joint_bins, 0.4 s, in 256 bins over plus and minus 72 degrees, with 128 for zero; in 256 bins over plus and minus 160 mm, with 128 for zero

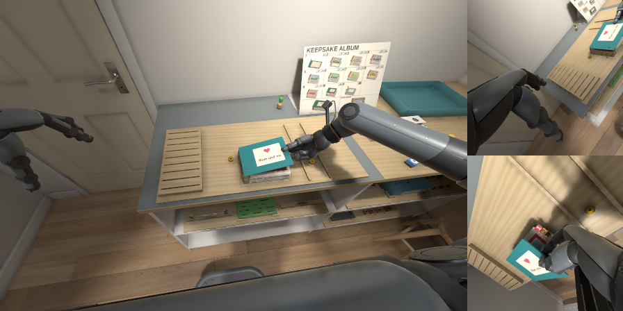R joints 14 81 -24 111 118 -64 104, 489 -245 102, 0 98 -20, 8 -20 -98, 0, tips 17 40 123, 24 54 124, 6 53 124, -14 43 56. L joints 67 146 -64 136 -48 46 164, 373 294 307, 0 1 -100, -94 34 0, 96, tips 17 13 122, 29 -106 123, 6 -107 125, -18 -107 121. Torso joints 676. Base. Head -8 52. Camera 125 -10 574, 61 -9 -79, -14 -99 0

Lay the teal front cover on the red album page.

128 127 127 128 127 129 128 1 128 128 128 128 128 128 128 128 128 128 128 128 128 128 128 128 128 128 128 255 128 128 128 128 128 128 128 128 128 128 128 128 128 128 128 128 128 128
